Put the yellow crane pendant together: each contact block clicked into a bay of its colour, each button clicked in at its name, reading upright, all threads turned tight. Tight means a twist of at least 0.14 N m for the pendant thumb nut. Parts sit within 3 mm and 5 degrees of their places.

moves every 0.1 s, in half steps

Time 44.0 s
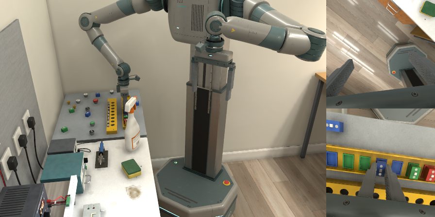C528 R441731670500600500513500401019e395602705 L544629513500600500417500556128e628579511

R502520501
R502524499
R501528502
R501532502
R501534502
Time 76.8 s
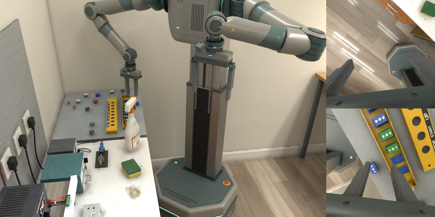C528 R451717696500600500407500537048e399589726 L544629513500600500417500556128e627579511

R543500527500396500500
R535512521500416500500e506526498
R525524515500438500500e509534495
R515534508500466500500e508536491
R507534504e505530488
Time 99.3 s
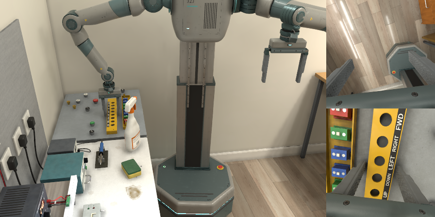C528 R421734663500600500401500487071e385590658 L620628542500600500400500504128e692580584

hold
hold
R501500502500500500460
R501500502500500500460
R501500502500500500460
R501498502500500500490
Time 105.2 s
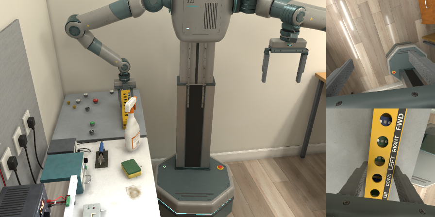C528 R442725675500600500599500514058e387597658 L620628542500600500400500504128e692580584

R500504500500502500500
R500506500
R501508502
R501512502
R501516502
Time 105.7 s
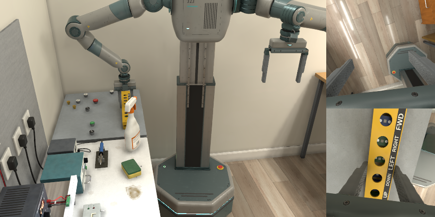C528 R442727675500600500599500513058e387598658 L620628542500600500400500504128e692580584

R501518502
R501516502
hold
hold
hold
R501500502
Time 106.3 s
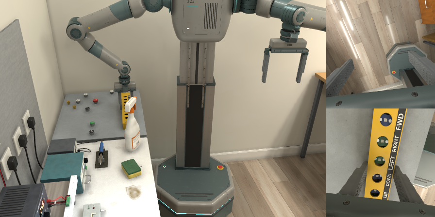C528 R442730675500600500599500513058e388600658 L621629542500600500400500504128e692580584

R501498502500500500510
R501498502500500500507
hold
hold
R501494502
R501472502
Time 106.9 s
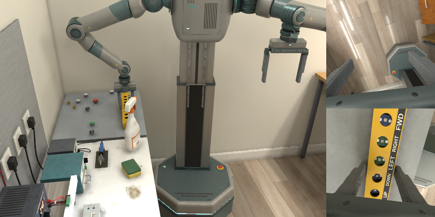C528 R442729675500600500599500513065e388600658 L620628542500600500400500504128e692580584

R498448501500502500500
R485434490500510500500
R465438473500524500491
R439460449500542500500
R414480429500560500500
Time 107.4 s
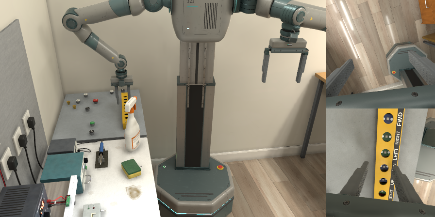C528 R437718671500600500600500501056e384586659 L621628542500600500400500504128e692580584

R397494414500572500500
R386498404498578501500
R383498401498580501500
R384498403498580501500
R389496406498578501500
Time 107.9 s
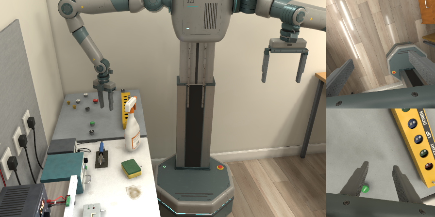C528 R413718651500600500585500447056e382572660 L620628542500600500400500504128e692580584

R397500412500574500500
R416510429500560500500
R441526449500544500500
R469540472498524501500
R486546489499512502500
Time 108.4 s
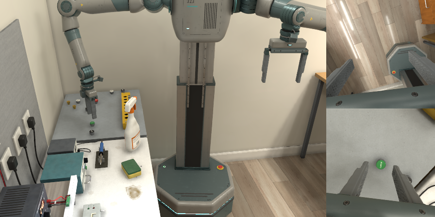C528 R396722636501600500556500417056e382573658 L620628542500600500400500504128e692580584

R496536499
R501518502
hold
hold
hold
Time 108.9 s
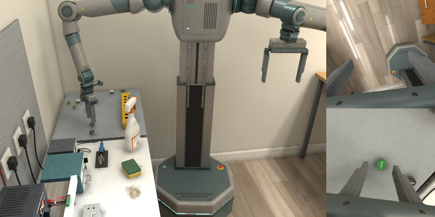C528 R396726636500600500555500416056e383577656 L620628542500600500400500504128e692580584

hold
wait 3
R504516501500496500485
R504532501500494500500
R504540501
R502532501
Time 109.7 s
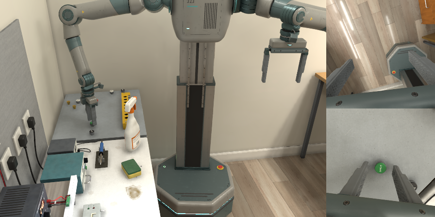C528 R396731636500600500557500418056e383581655 L620628542500600500400500504128e692580584

R501518502
hold
hold
hold
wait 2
R501498502500500500460
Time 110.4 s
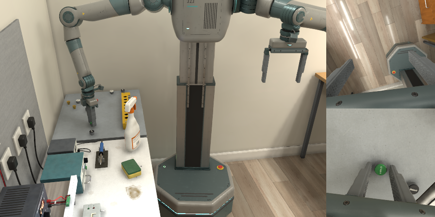C528 R396733636500600500557500418041e383584655 L620628542500600500400500504128e692580584

hold
hold
hold
R502482501
R502456501
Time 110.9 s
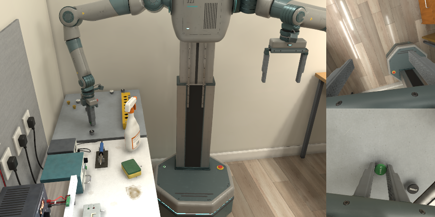C528 R396732636500600500557500418027e383583655 L620628542500600500400500504128e692580584

R509424503500508500500
R523404508500524500500
R542412515500546500500
R558444520499566498500
R569476523499580498500
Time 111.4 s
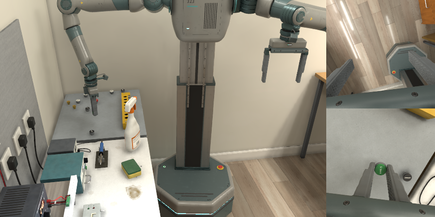C528 R403716638500600500531500405027e382569659 L621628542500600500400500504128e692580584

R574496524499588498500
R578500523500592500500
R579500527500596500500
R581498528500598500500
R584498529500602500500
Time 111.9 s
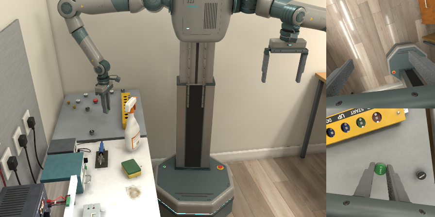C528 R419716643500600500463500407027e382573658 L620628542500600500400500504128e692580584

R588500528500604500500
R588500528500606500500
R590500528500606500500e506550484
R588498528499606498500
R578502523499594498500
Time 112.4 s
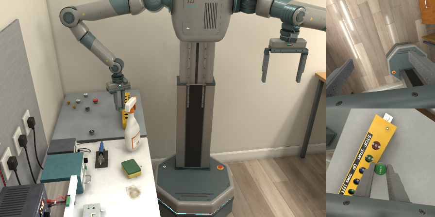C528 R438716648500600500408500460027e383583656 L620628542500600500400500504128e692579584

R561506522502574499500
R537506514502546499500
R519502509500524500500
hold
hold
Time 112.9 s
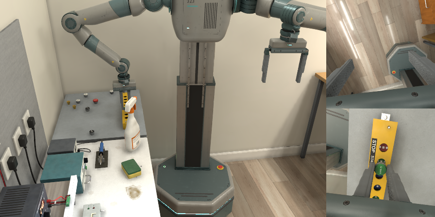C528 R445717650500600500401500487027e385590655 L620628542500600500400500504128e692579584

R500500500
hold
R499508498
R499518496
R499524496
R499524498
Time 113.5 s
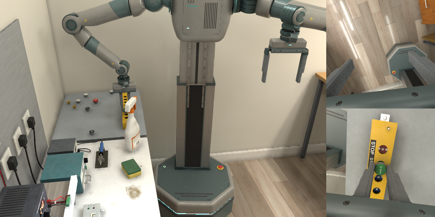C528 R444720649500600500401500487027e385592655 L620629542500600500400500504128e692579584

R501518502
R501516502
R501518502
R501522502
R501526502
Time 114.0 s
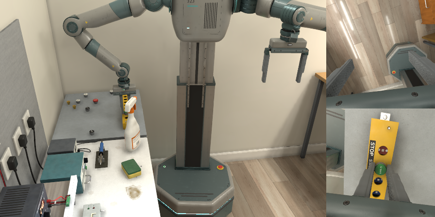C528 R444724650500600500401500487027e386595654 L621628542500600500400500504128e692579584

R501534502
R501534502
hold
hold
hold
hold
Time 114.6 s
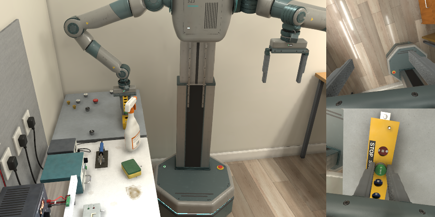C528 R444725649499600500401499487027e387596654 L621629542500600500400500504128e692580584

R501510502
R501500502
R501498502
R501498502499500498510
R501498502500500500508
hold
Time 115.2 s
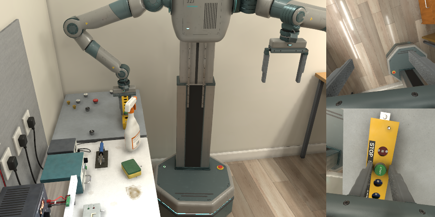C528 R444725649500600500401500487035e386596654 L620628542500600500400500504128e692580584

hold
R501494502
R501474502
R498456501
R486454489500496500500
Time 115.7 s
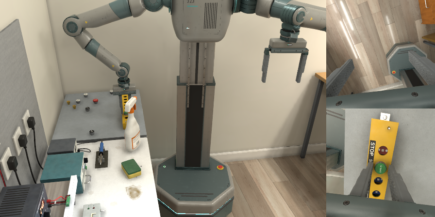C528 R444722649500600500401500487035e386594654 L620628542500600500400500504128e692579584

R468466476500492500521
R442482451500486500500
R419492430500482500500
R400498417500478500500
R394500410500476500500
